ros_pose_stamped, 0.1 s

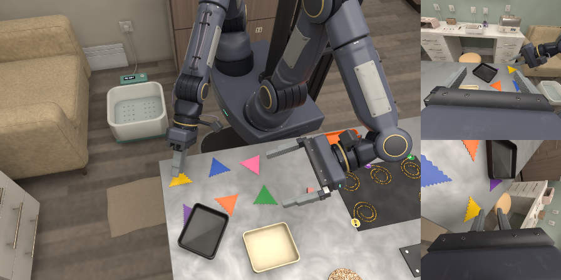R 426 309 64, 41 57 -72, 46 55 70, 28. L 238 481 205, 92 -18 -36, -20 -98 -2, 110. Camera 481 707 785, -20 -53 -83, -94 35 0
right_pose: {position: {x: 0.4265, y: 0.3092, z: 0.0640}, orientation: {x: 0.308, y: 0.874, z: 0.362, w: 0.107}}
right_gripper: {position: 0.0277}
left_pose: {position: {x: 0.2376, y: 0.4808, z: 0.2053}, orientation: {x: 0.819, y: -0.089, z: 0.565, w: 0.047}}
left_gripper: {position: 0.1100}

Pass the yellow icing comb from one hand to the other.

right_pose: {position: {x: 0.4321, y: 0.3147, z: 0.0530}, orientation: {x: 0.298, y: 0.876, z: 0.361, w: 0.117}}
left_pose: {position: {x: 0.2377, y: 0.4809, z: 0.2052}, orientation: {x: 0.819, y: -0.089, z: 0.565, w: 0.047}}
